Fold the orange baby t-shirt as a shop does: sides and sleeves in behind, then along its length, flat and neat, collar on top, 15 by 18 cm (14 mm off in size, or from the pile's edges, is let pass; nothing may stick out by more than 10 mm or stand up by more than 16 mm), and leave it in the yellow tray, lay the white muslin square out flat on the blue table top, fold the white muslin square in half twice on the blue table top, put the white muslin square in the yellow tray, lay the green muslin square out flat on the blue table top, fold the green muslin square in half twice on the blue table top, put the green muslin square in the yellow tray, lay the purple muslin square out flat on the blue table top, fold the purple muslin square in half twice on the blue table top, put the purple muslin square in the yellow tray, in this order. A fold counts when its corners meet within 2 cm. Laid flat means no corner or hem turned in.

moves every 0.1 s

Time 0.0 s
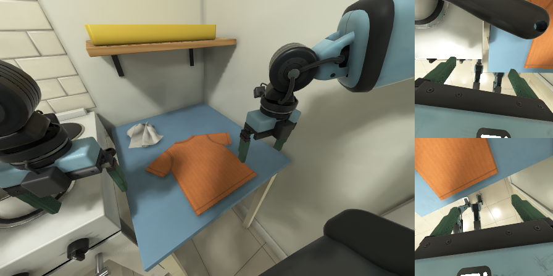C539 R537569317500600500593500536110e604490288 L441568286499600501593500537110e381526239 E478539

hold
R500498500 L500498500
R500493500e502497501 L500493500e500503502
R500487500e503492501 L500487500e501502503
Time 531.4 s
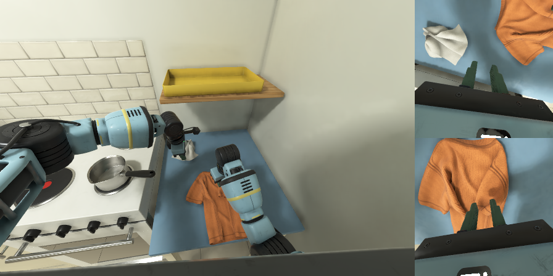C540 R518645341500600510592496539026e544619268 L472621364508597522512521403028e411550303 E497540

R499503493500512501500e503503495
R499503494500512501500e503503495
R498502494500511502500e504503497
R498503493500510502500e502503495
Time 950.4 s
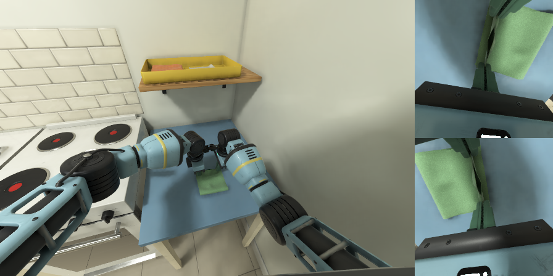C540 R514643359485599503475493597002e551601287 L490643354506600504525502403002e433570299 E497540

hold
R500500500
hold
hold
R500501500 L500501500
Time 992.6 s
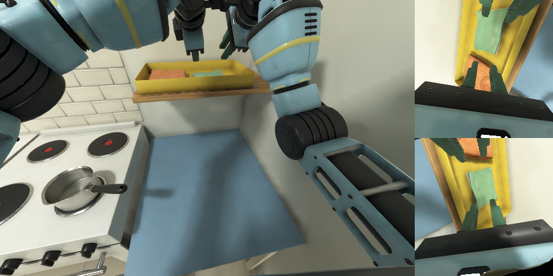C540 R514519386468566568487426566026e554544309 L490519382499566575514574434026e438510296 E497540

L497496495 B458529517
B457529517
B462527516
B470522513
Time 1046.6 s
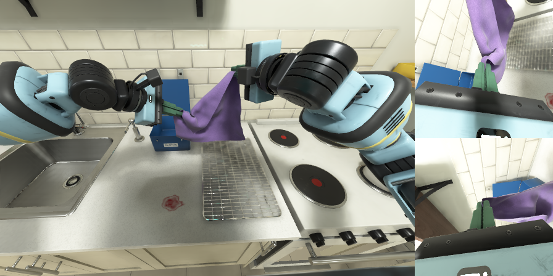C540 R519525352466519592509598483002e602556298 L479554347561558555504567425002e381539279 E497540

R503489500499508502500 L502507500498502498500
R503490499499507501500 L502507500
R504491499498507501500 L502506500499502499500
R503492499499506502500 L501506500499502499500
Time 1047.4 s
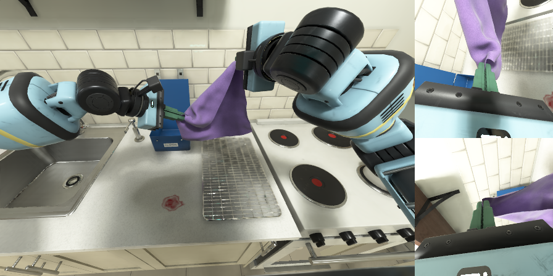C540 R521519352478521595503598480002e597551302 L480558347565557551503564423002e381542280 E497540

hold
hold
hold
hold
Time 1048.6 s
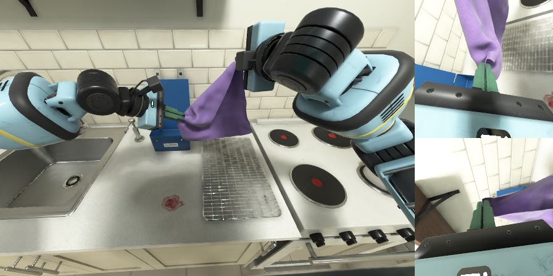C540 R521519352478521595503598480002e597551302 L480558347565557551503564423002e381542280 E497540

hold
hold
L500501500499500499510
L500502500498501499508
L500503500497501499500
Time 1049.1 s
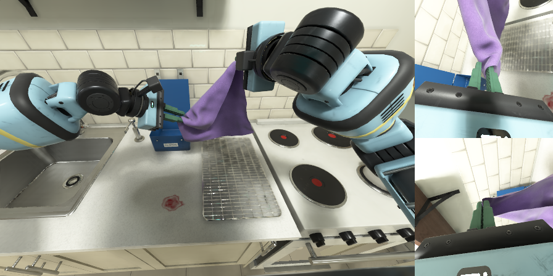C540 R521519352478521595503598480002e597551302 L480558347565557550503563423011e380542280 E497540

L501503500496502498505
L500504500496502497500
L500505500495502496508
L499506500493503495500
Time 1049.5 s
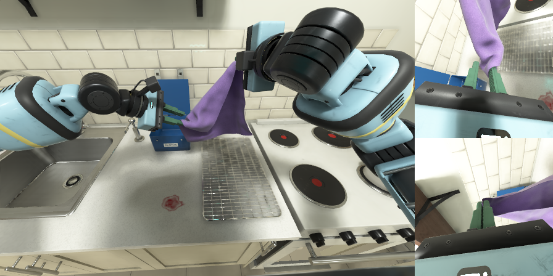C540 R521519352478521595503598480002e596551302 L480560347568558545504559419022e380544280 E497540

L499507499492504494508
L495508499491504492500
L491508498490504490507
L488510498489504488500
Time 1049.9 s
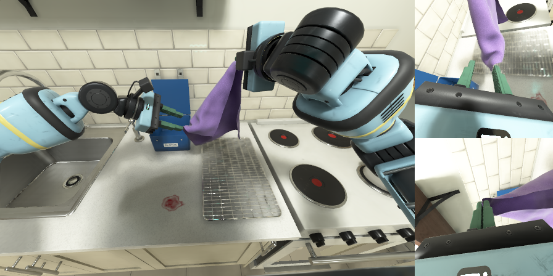C540 R521519352478521595503598480002e596551302 L478563347578554532505546411039e379550279 E497540

L488511498488505487500
L492512498487506487500
L496512498488507487504e503520500
L499512498488507488500
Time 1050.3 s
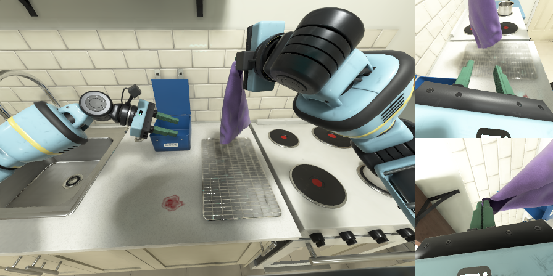C540 R521519352478521595504598480002e597551302 L475567346588545518504530405043e379559277 E497540

L500512498488507489500
L500511498489507489500
L500512499489507490500
L500512499490507491500
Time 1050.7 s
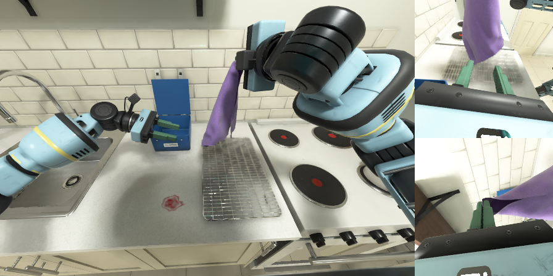C540 R521519352478521595503598480002e596551302 L474573345596529500496511401043e383567279 E497540

L501510499492507492500
L501509499493506493500
L500507499494505494500
hold
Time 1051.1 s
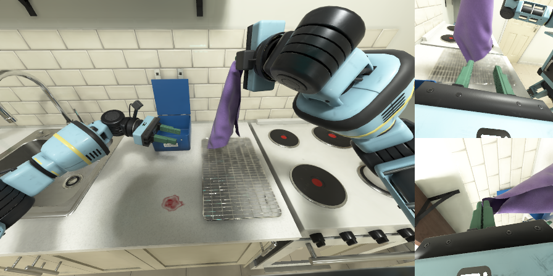C540 R521519352478521595503598480002e596551301 L475576345598519489489502401043e388573281 E497540

hold
L501500500500500500500
hold
hold
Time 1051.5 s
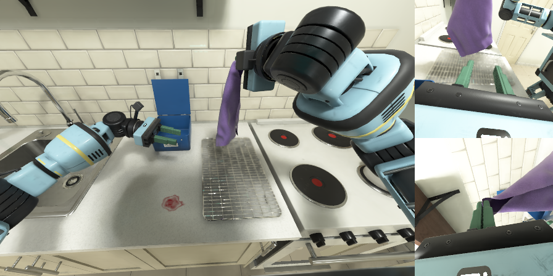C540 R521519352478521595503598480002e596551302 L475577345598517487487501401043e389573282 E497540

hold
hold
hold
hold
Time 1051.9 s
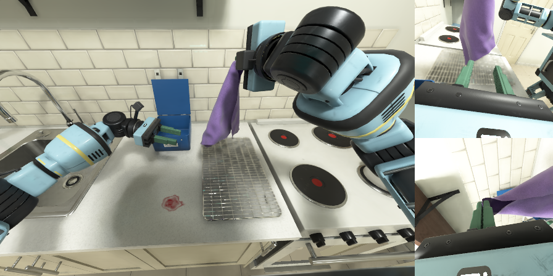C540 R521519352478521595503598480002e596551301 L475577345598517487487501401043e389573281 E497540

hold
hold
hold
hold
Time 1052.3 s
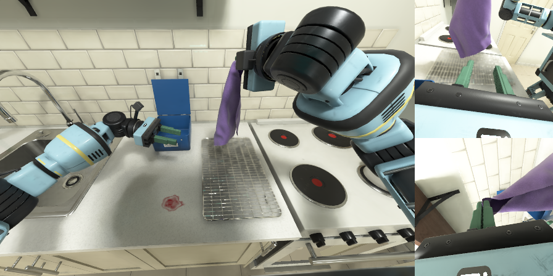C540 R521519352478521595503598480002e596551301 L475577345598517488487501401043e389573281 E497540

hold
hold
hold
hold
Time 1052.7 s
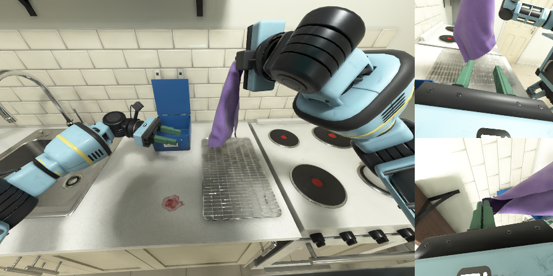C540 R521519352478521595503598480002e596551301 L475577345598517488487501401043e389573281 E497540

hold
hold
hold
hold
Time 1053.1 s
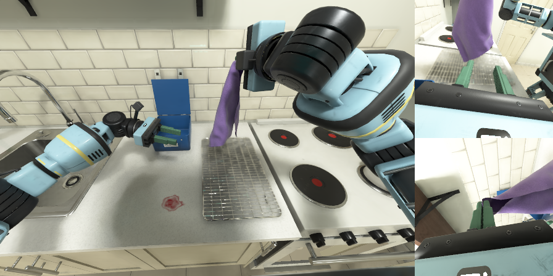C540 R521519352478521595503598480002e596551301 L475577345598517488487501401043e389573281 E497540

hold
hold
hold
hold
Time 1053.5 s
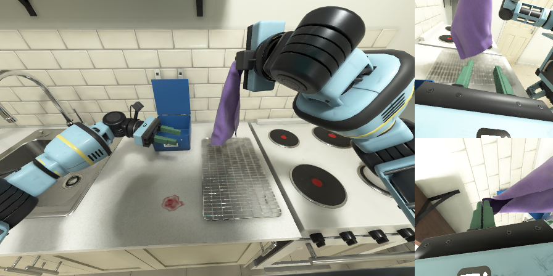C540 R521519352478521595503598480002e596551302 L475577345598517488487501401043e389573281 E497540

hold
hold
hold
hold
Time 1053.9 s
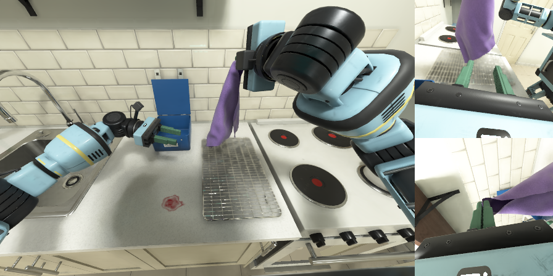C540 R521519352478521595503598480002e596551302 L475577345598517488487501401043e389573281 E497540

hold
hold
hold
hold
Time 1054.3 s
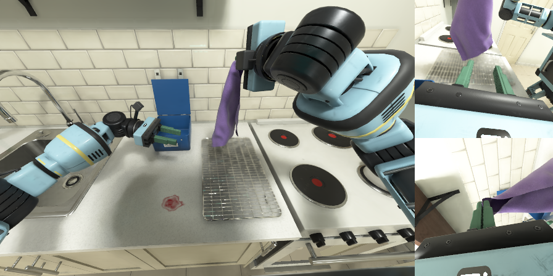C540 R521519352478521595503598480002e596551302 L475577345598517488487501401043e389573281 E497540

hold
hold
hold
hold
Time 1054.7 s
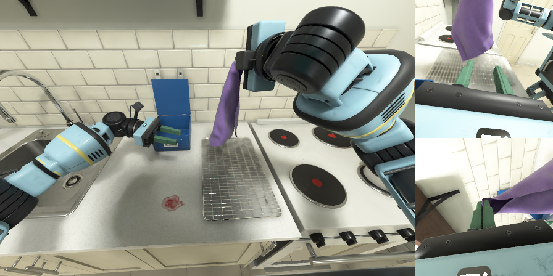C540 R521519352478521595503598480002e596551302 L475577345598517488487501401043e389573281 E497540

hold
hold
hold
hold
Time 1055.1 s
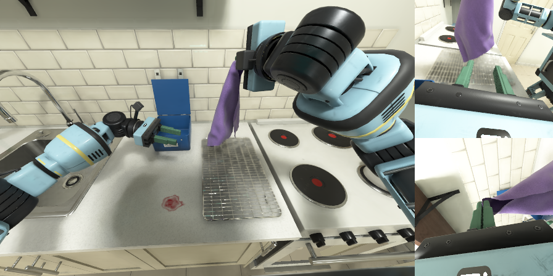C540 R521519352478521595503598480002e596551302 L475577345598517488487501401043e389573281 E497540

hold
hold
hold
hold
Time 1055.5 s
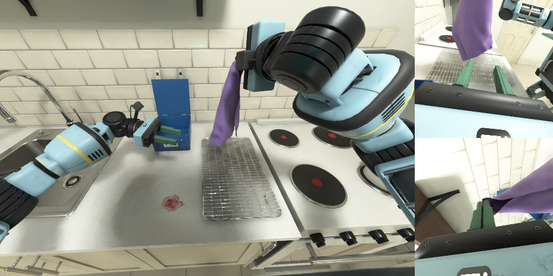C540 R521519352478521595503598480002e596551302 L475577345598517488487501401043e389573281 E497540

hold
hold
hold
hold
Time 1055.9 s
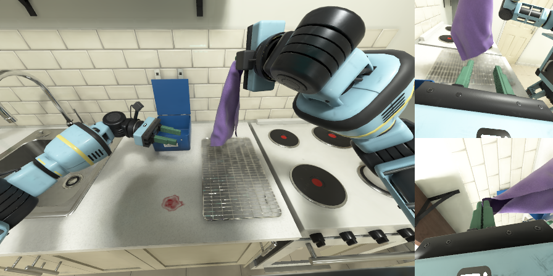C540 R521519352478521595503598480002e596551302 L475577345598517488487501401043e389573281 E497540

hold
hold
hold
hold
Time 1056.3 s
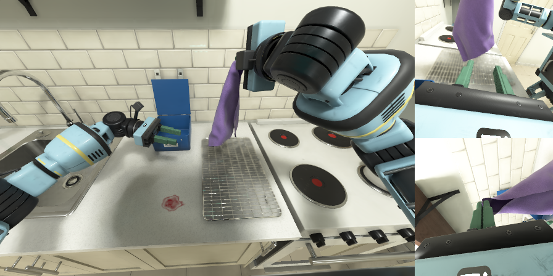C540 R521519352478521595503598480002e596551302 L475577345598517488487501401043e389573281 E497540

hold
hold
hold
hold
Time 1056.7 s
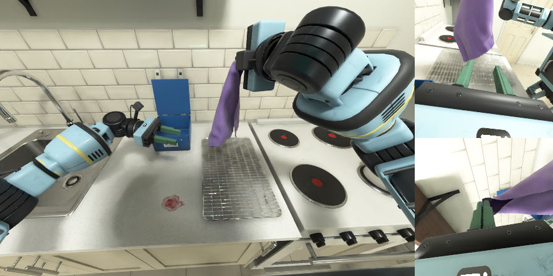C540 R521519352478521595503598480002e596551302 L475577345598517488487501401043e389573281 E497540

hold
hold
hold
hold
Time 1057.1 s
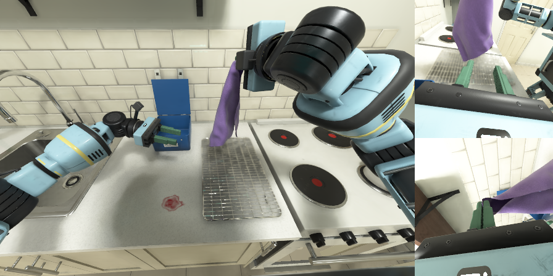C540 R521519352478521595503598480002e596551302 L475577345598517488487501401043e389573281 E497540

hold
hold
hold
hold
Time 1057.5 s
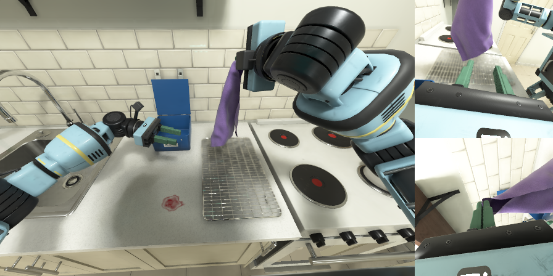C540 R521519352478521595503598480002e596551302 L475577345598517488487501401043e389573281 E497540

L500500498499498504503
L500499495498495508505
L501498493499493511500
L502499492499492513504
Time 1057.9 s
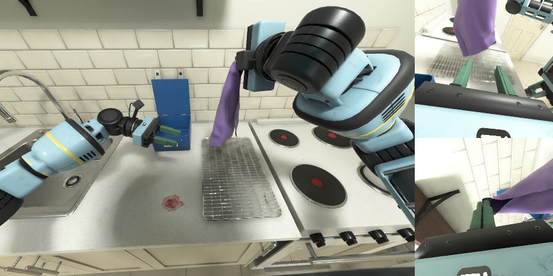C540 R521519352478521595503598480002e597551302 L475577343595529495495498400052e385570280 E497540

L503498491498491514500
L503498491498490514503
L505497490498489514500
L506497489499488513504
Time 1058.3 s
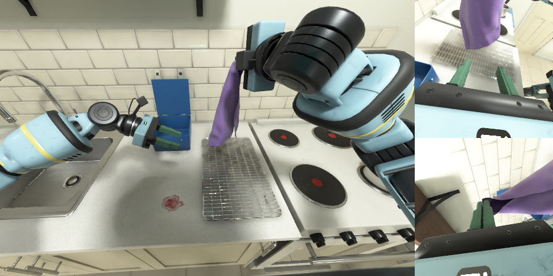C540 R521519352478521595503598480002e597551301 L477576339589546506509495401055e379560277 E497540

L508496489499486511500
L509496490500485510503
L510495490501485507500
L510495491502484505503
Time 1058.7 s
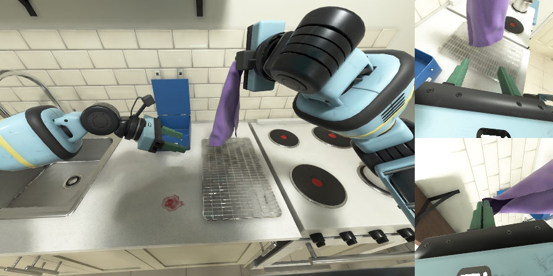C540 R521519352478521595503598480002e596551302 L481574335578558525531499405062e376550275 E497540

L512496491503484502500
L514495491503484500503e503483503
L516496492504484498500
L517495494505485497500
